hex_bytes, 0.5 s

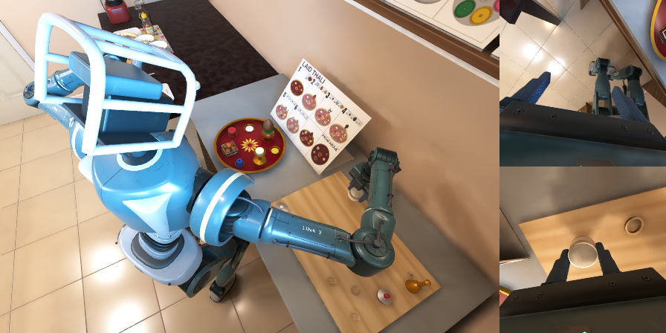R 378 764 404, 0 100 1, 45 1 -89, 46. L -423 610 689, 0 100 0, 85 0 -52, 110. Base. Camera 848, -1 82 57, 100 1 0

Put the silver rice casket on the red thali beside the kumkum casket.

55B3126A97F780179BAB3800800800800800800000800800800
